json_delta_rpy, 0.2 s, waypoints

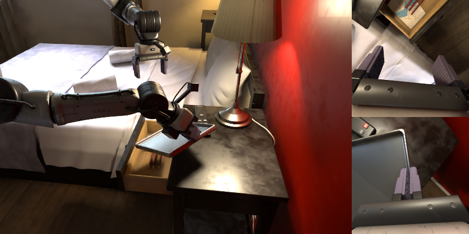R 625 -191 121, 60 26 -76, 72 -59 37, 5. L 443 79 185, 1 -12 -99, -83 -56 6, 94. Camera 659 -754 557, -12 82 -56, 99 14 -1

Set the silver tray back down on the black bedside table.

{"right": {"position": {"x": 16.0, "y": -31.3, "z": -9.5}, "rotation": {"roll": 5.0, "pitch": 5.9, "yaw": -13.6}, "grip": 0.00}, "left": {"position": {"x": 0.1, "y": -0.2, "z": 0.0}}}
